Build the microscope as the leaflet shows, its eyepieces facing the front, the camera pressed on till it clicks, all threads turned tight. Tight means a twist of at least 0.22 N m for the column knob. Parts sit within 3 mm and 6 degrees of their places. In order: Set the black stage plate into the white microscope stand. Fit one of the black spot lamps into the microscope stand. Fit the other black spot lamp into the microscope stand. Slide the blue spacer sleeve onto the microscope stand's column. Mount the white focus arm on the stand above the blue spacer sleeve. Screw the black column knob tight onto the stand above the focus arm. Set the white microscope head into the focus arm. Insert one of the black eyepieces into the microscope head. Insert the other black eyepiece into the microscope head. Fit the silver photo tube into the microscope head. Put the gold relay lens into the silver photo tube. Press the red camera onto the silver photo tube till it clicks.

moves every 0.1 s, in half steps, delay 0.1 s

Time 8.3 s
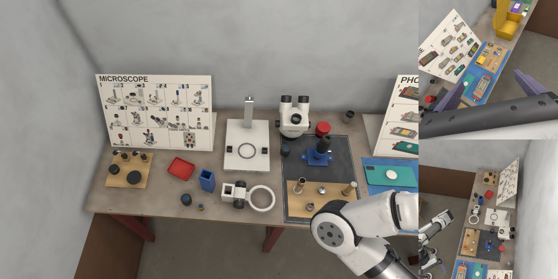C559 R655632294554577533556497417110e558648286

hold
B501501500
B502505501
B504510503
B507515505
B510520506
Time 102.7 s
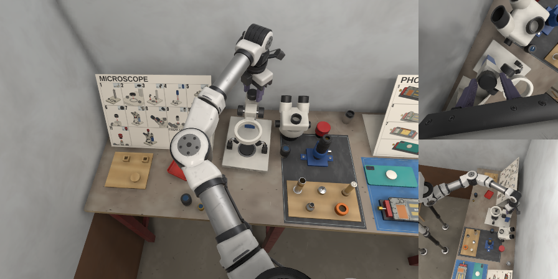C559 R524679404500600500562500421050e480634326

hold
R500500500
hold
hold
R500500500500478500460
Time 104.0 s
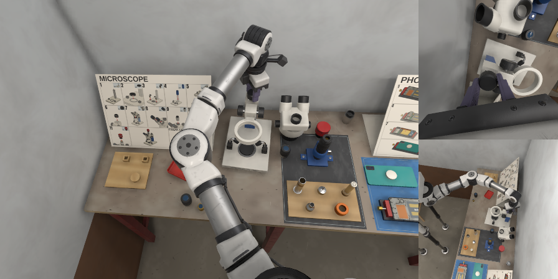C559 R523679404500600500516500401037e480634326

R502500499500606503500
R502500499498606501500
R502500499498606501500
R502500499500606503500
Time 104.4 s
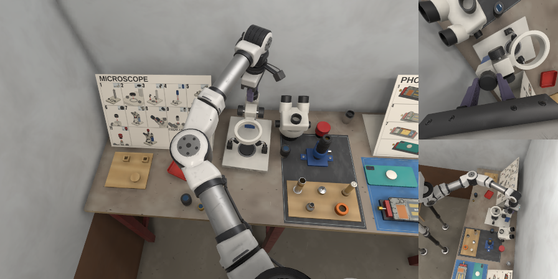C559 R523679404500600501442500419037e480634326

R500500497500606503500
R500500497500606503500
R500500497500606503500
R500500497498606504500
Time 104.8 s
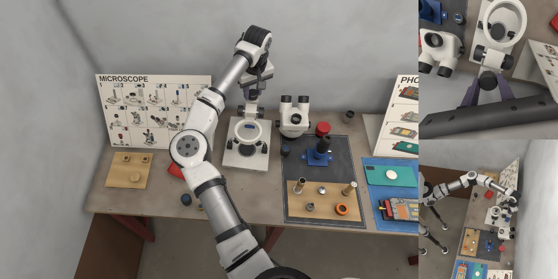C559 R523679405501600501401501484037e479635326

R500500497498600504510e505506504
R500500497498564504500
hold
R500500497500504503500
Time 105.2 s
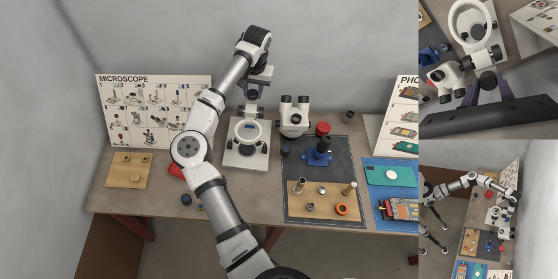C559 R524679404501600500405500531047e480636326

hold
hold
hold
hold
R500500500500456500500
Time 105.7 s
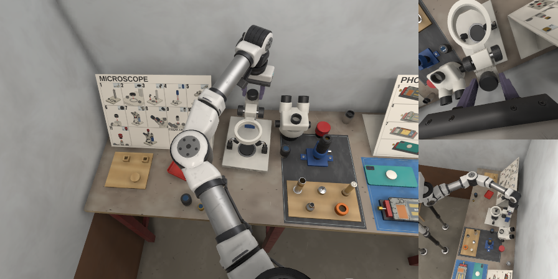C559 R524679404500600500405500531047e480635326

R498500501502412499500
R500500500500394497500
R500500500500394497500
R500500500499394498500
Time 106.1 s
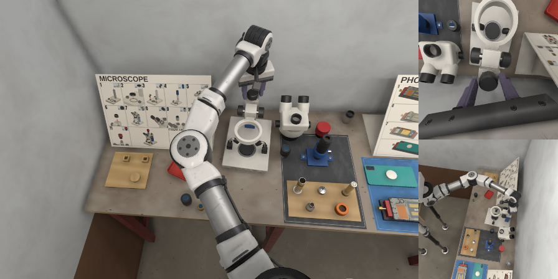C559 R524679404500600501408500462047e480635326

R500500500500394500500
R500500500500394500500
R500500500502394499500e497506500
R500500500500394497500
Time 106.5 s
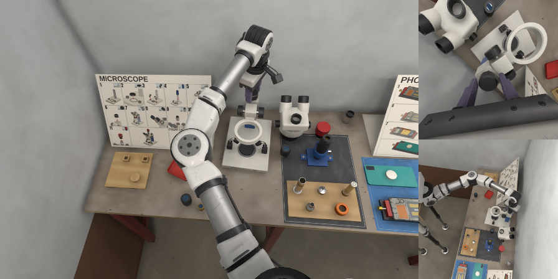C559 R524679404499600500462500408047e480634326

R500502500500394497500
R500500500502394499500
R500498500502396499460
R500500500500396497460
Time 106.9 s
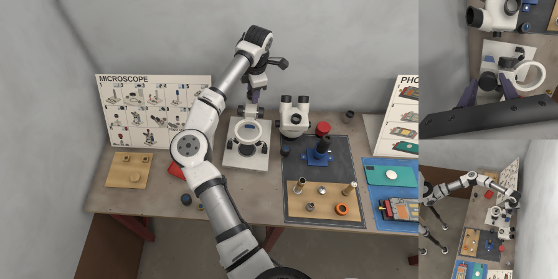C559 R524679404500600501538501407047e480634326

R498502501499402498460
R498500501500436500500
R500500500500484500462
R500500500500540500500
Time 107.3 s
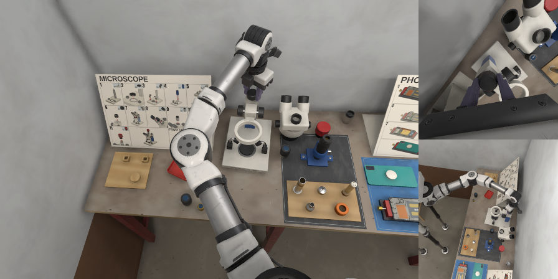C559 R523679404500600500575500434037e480634326

R500500500501584502500
R502500499501602502500
R502500499500606503500
R500500500500606503500
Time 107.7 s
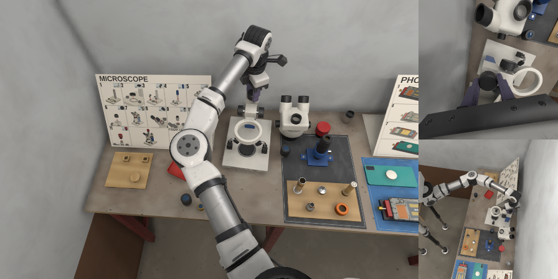C559 R523680404500600500516500401037e480634326

R500500500501606502500
R502500499501606502500
R502500499500606503500
R502500499500606503500
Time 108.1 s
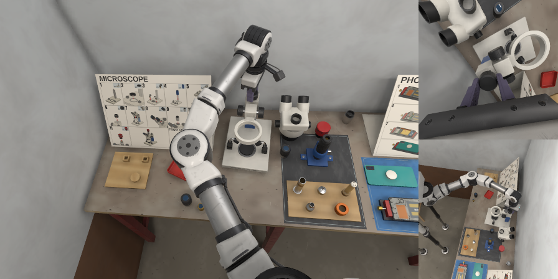C559 R523680404500600500442500419037e480634326

R500500497500606503500
R500500497500606503500
R500500497500606503500
R500500497500606503500
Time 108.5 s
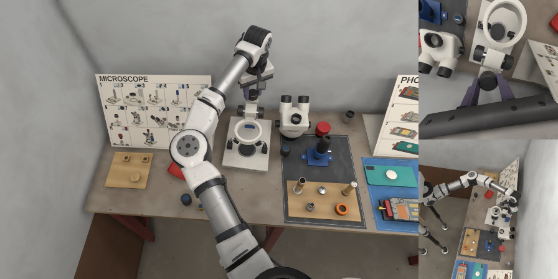C559 R523680404500600501401501484037e479635326

R500500497500600503510e502508503
R500500497500564503500
hold
hold
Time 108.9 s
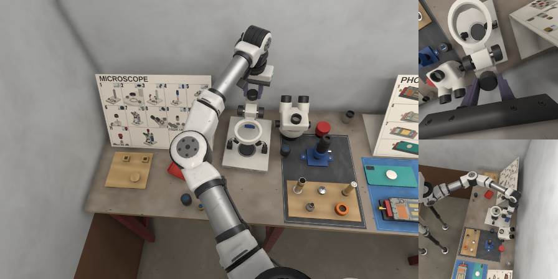C559 R524680404501600501405501531047e479636326

R498500501500500503500
R498500501
hold
hold
R500500500500456500500
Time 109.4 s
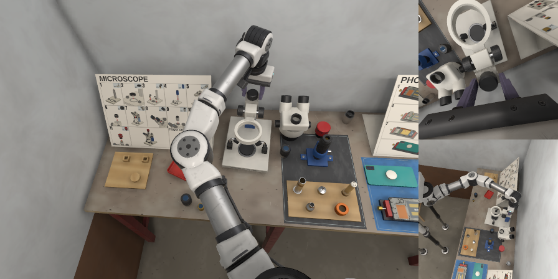C559 R523680404500600500405499531047e480636326

R500500500500412497500
R500500500500396497500
R500498500502394499500
R500500500500394500500
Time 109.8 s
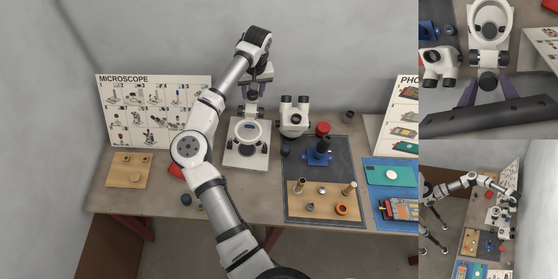C559 R523680404500600500404500472047e480635326

R500500500499394498500
R500500500500394497500
R500500500502394499500
R500500500502394499500
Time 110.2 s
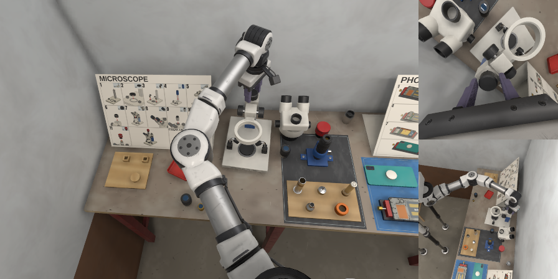C559 R523679404500600500453500412047e480634326

R500500500500394497500
R500500500500394497500e498506501
R500500500502396499460
R500502500500396500460
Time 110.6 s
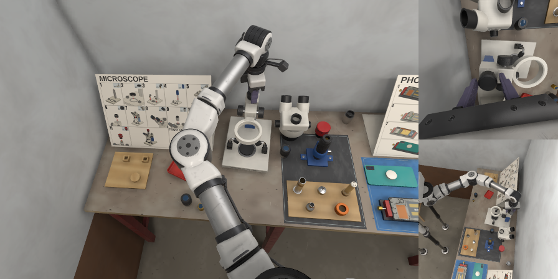C559 R523679404500600500529500404047e479634326

R500500500499402498460
R500500500500438497500
R500500500500484500462
R500500500500540500500
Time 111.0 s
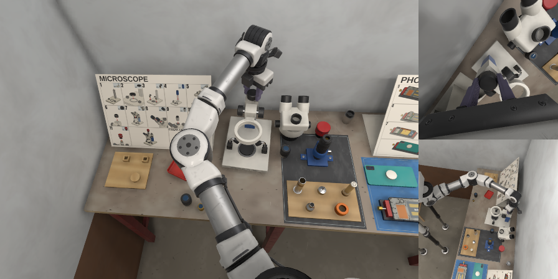C559 R523680404500600500575500434037e480634326

R500500500501582502500
R500500500500602503500
R500500500500606503500
R500500500500606503500
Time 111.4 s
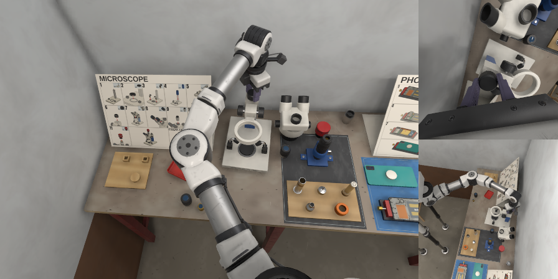C559 R523680404500600500526500403037e480634326

R502500499501606502500
R502500499501606502500
R502500499500606503500
R502500499500606503500
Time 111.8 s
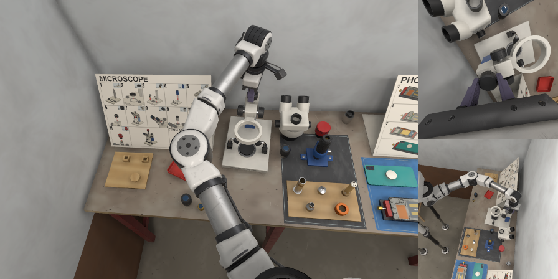C559 R523680404500600500450500414037e480634326

R500500497500606503500
R500500497498606501500
R500500497498606501500
R500500497500606503500e502508503
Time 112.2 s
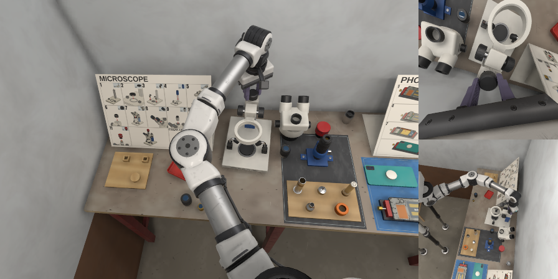C559 R523680404501600501403501474037e479635326

R500500497500600503510
R500500497500564503500
hold
hold
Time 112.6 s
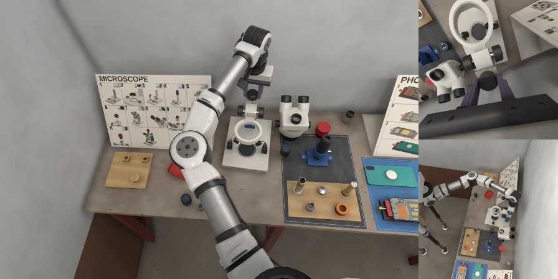C559 R524680404501600500405501531046e479636326

R498500501500500503500
hold
hold
hold
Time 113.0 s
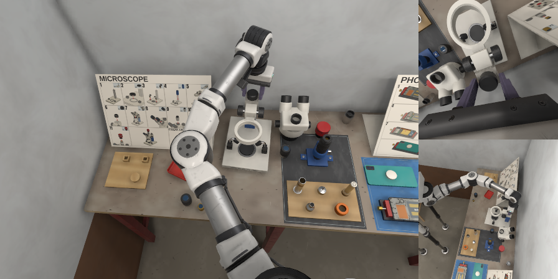C559 R523680404500600500405500532047e480636326

R500500500500456500500
R500500500502412499500
R500500500502394499500
R500500500500394497500
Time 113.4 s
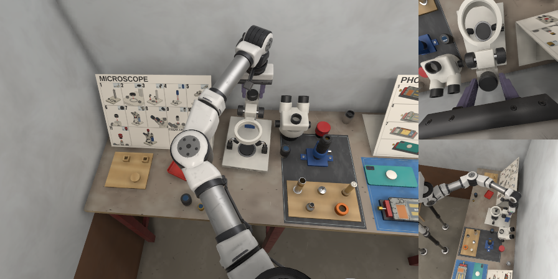C559 R523680404499600501400499491047e480635326

R500500500500394497500
R500500500500394497500
R500500500500394497500
R500500500499394498500
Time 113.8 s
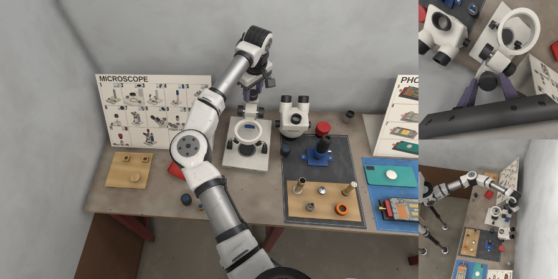C559 R523680404500600501436500423047e479635326

R500500500500394500500
R500500500502394499500
R500500500502394499500e497506500
R500500500500394497460
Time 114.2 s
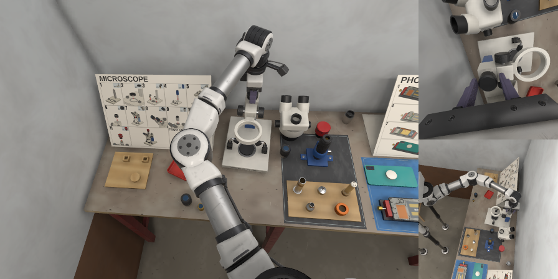C559 R523680404500600501510501400047e480634326

R502502499500396497460
R500500500500402500460
R500498500500438500500
R500500500500484500500
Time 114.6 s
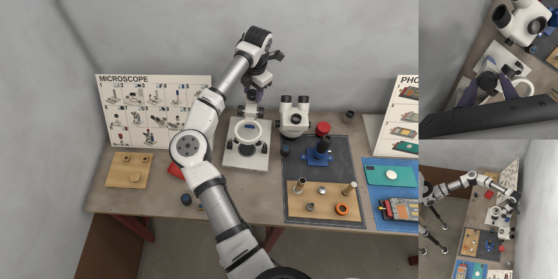C559 R524680404499600500573501432042e480634326

R500502500500540500463
R500502500500584500500
R500502500498602501500
R500502500500606503500
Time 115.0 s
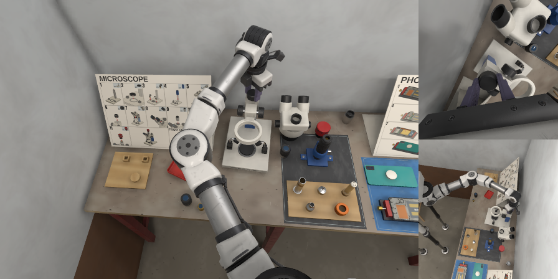C559 R523680404500600501544500410037e480634326

R502502499500606503500
R500502500500606503500
R500502500500606503500
R499502498498606501500
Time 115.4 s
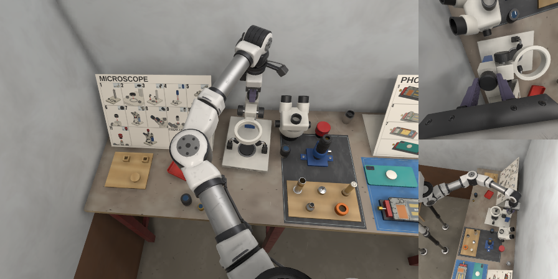C559 R523680404500600501468501405037e480634326

R500502497498606501500
R500502497500606503500
R502502499500606503500
R500502497500606503500e502508503
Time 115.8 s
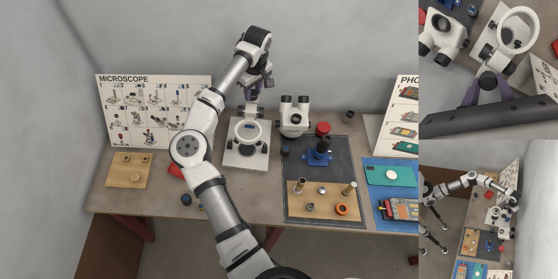C559 R523680404501600501410501456037e479635326

R499502498498606504500
R499502498498600504510
R499502498500562503500
R499502498500522503500
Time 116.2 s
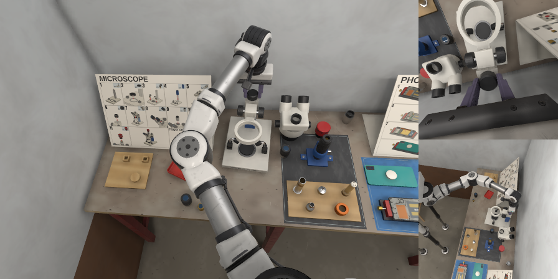C559 R524680404501600500404501527037e479636326

R499502498500504503500
R500500500
hold
hold
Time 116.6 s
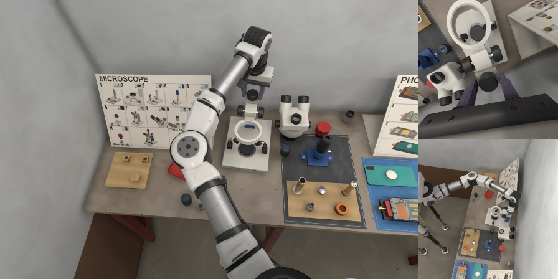C559 R523680404500600500405500531047e480636326

hold
R500500500500456500500
R500500500500412500500
R500500500502396499500
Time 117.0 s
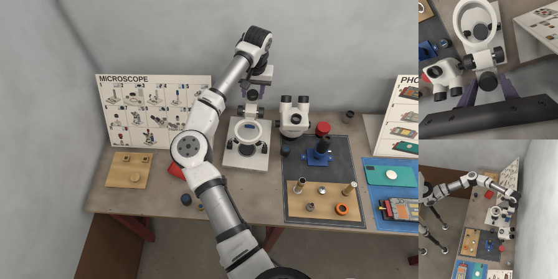C559 R523680404500600500400500500047e480635326

R500500500502394499500
R500500500500394497500
R500500500500394497500
R500500500499394498500
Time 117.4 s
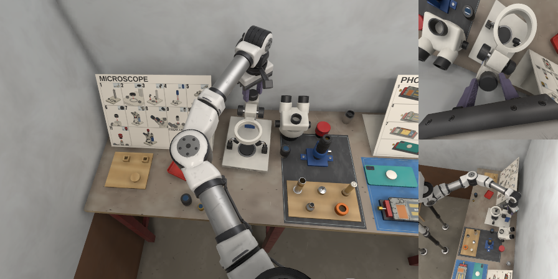C559 R523680404500600500429500430047e480635326

R500500500500394500500e503502500
R500500500502394499500
R500500500502394499500
R500500500500394497500
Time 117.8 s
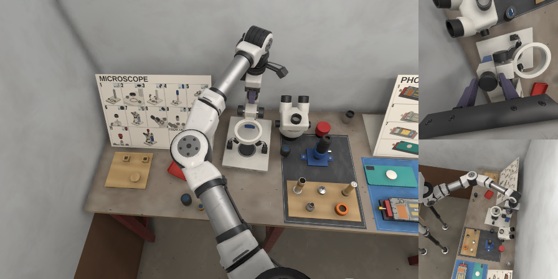C559 R523680404500600500500500400047e480634326

R500500500500394497460
R500500500502394499460
R500500500500402500460
R500500500500438500500
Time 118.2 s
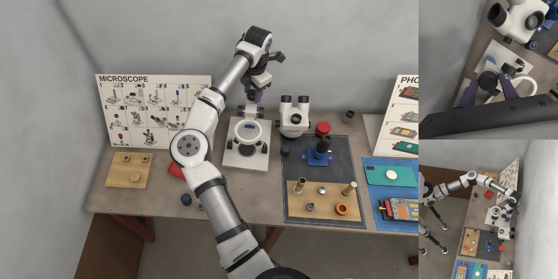C559 R523680404500600500569501428043e480634326

R500500500500484500460
R500500500500540500490
R500500500500584500490
R502500499500604500490
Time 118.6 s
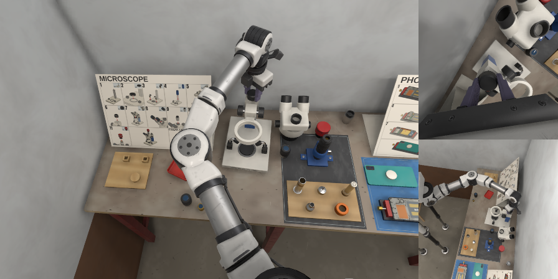C559 R523680404500600500553500415037e480634326

R502500499498606501500
R502500499500606503500
R502500499500606503500
R502500499500606503500
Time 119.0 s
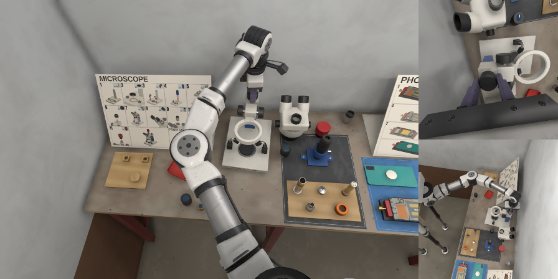C559 R523680404500600500477500403037e480634326

R502500499498606501500
R502500499498606501500
R500500497500606503500
R500500497500606503500
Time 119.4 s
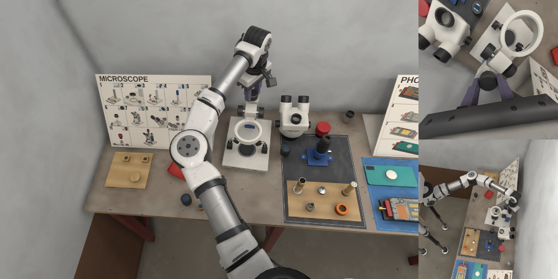C559 R523680404501600501415501447037e479635326

R500500497498606504500
R500500497498606504500
R500500497498600504510e504506502
R500500497500564503500
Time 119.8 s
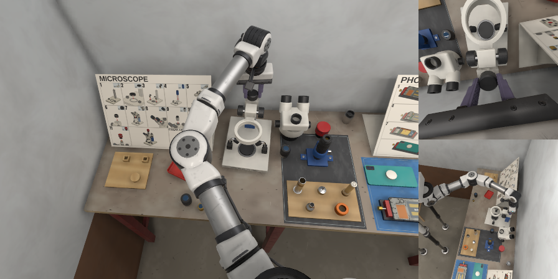C559 R524680404501600500402501521037e479636326

hold
hold
hold
hold
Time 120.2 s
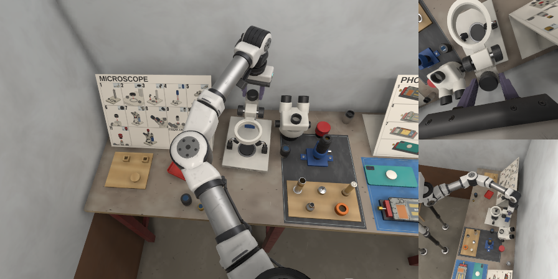C559 R524680404501600500405501531047e479636326

R498500501500500503500
hold
R500500500
hold
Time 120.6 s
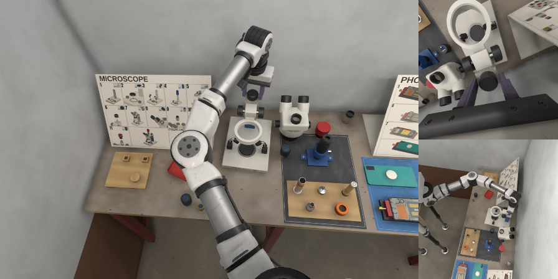C559 R523680404500600500405500531047e480636326

hold
R500500500502456499500
R500500500502412499500
R500500500500396497500
R500500500499394498500
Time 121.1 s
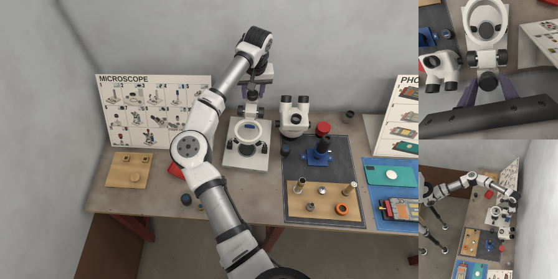C559 R524680404500600501402500481047e480635326

R500500500499394498500
R500500500502394499500
R500500500502394499500e497504500
R500500500500394497500
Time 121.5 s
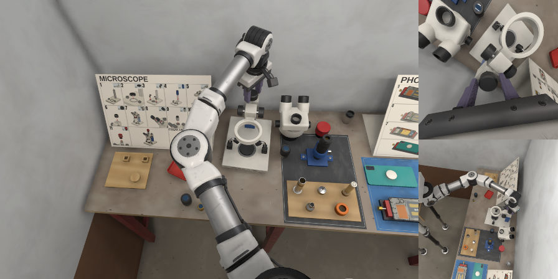C559 R523680404500600501444500417047e480635326

R500502500500394497500
R500502500500394500500
R500498500500394500500
R500498500502394499460
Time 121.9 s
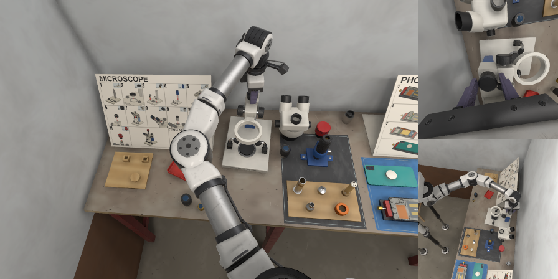C559 R524680404499600500519500402047e480634326

R498500501500394497460
R500500500500402497460
R500500500500438500500
R500500500500484500460
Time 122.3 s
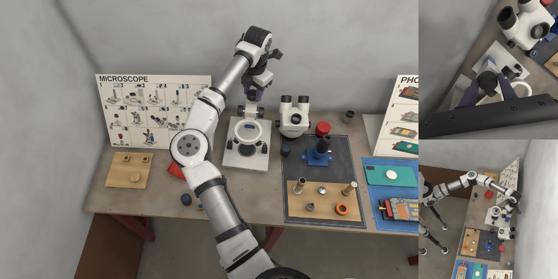C559 R523680404500600500575500434037e480634326

R500500500500540500490
R500500500500584500490
R502500499500604503490
R502500499500606503500
